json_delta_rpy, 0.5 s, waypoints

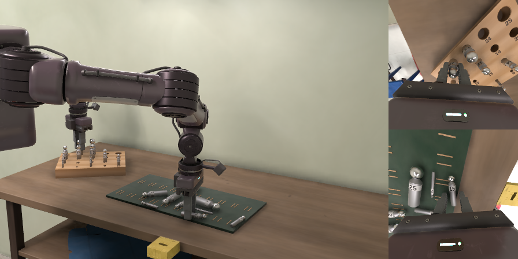R 522 -191 23, 0 0 -100, -81 -58 0, 29. L 480 456 65, 0 0 -100, 17 -98 0, 22. Base. Camera -215 -1150 586, 60 76 -25, 79 -61 2

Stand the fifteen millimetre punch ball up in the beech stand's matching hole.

{"right": {"position": {"x": 0.0, "y": -0.2, "z": 0.2}, "rotation": {"roll": -0.1, "pitch": -0.1, "yaw": 0.0}, "grip": 0.00}, "left": {"position": {"x": 0.2, "y": 0.1, "z": 1.1}, "rotation": {"roll": 0.1, "pitch": -0.1, "yaw": 0.0}, "grip": 0.26}, "base": {"forward": 0.1, "left": 0.0, "turn_left": 0.0}}
